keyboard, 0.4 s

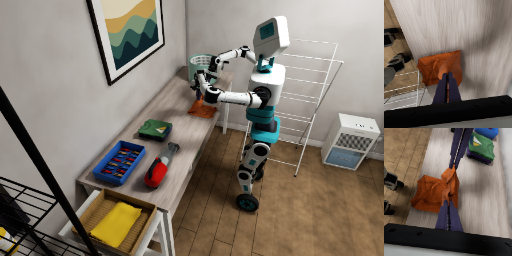R 95 944 1685, -35 85 -38, -91 -23 33, 3. L 47 942 1555, -3 94 34, -93 -15 34, 4. Base. Camera 1111, 0 62 78, 100 0 0

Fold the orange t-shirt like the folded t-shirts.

R> r1 w1 i1 x3 L> a1 r1 i1 e1 j1 x4
